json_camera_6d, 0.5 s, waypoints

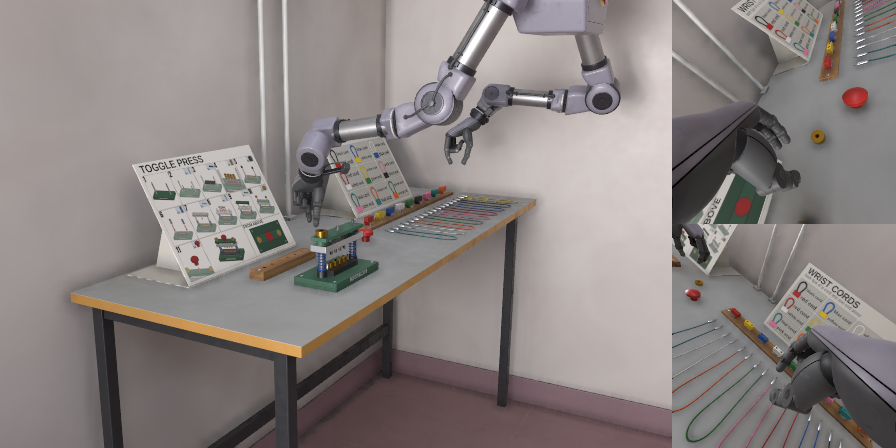R 378 -200 2223, -3 99 10, -97 -5 24, 13, tips 15 27 125, 22 67 126, 5 43 74, -11 40 66, -27 38 59. L -56 -12 1872, 1 97 23, 17 23 -96, 40, tips 15 -19 124, 23 -74 125, 5 -74 125, -11 -40 66, -27 -38 59. Base. Camera 496, 0 -97 -23
{"right": {"position": [0.378, -0.200, 2.223], "rotation": [-0.247, 0.086, -0.965, -0.969, -0.052, 0.243], "gripper": 0.013, "thumb": [0.015, 0.027, 0.125], "index": [0.022, 0.067, 0.126], "middle": [0.005, 0.043, 0.074], "ring": [-0.011, 0.040, 0.066], "little": [-0.027, 0.038, 0.059]}, "left": {"position": [-0.056, -0.012, 1.872], "rotation": [0.985, -0.045, 0.168, 0.174, 0.226, -0.958], "gripper": 0.040, "thumb": [0.015, -0.019, 0.124], "index": [0.023, -0.074, 0.125], "middle": [0.005, -0.074, 0.125], "ring": [-0.011, -0.040, 0.066], "little": [-0.027, -0.038, 0.059]}, "base": [0.000, 0.000, 0.000]}

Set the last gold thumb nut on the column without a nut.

{"right": {"position": [0.379, -0.200, 2.223], "rotation": [-0.247, 0.086, -0.965, -0.969, -0.053, 0.243], "gripper": 0.013, "thumb": [0.015, 0.027, 0.125], "index": [0.022, 0.067, 0.126], "middle": [0.005, 0.043, 0.074], "ring": [-0.012, 0.040, 0.066], "little": [-0.027, 0.038, 0.059]}, "left": {"position": [-0.023, 0.012, 1.920], "rotation": [0.698, -0.168, 0.696, 0.716, 0.157, -0.680], "gripper": 0.039, "thumb": [0.015, -0.019, 0.124], "index": [0.023, -0.074, 0.125], "middle": [0.005, -0.073, 0.125], "ring": [-0.011, -0.040, 0.066], "little": [-0.027, -0.038, 0.059]}, "base": [0.000, 0.000, 0.000]}
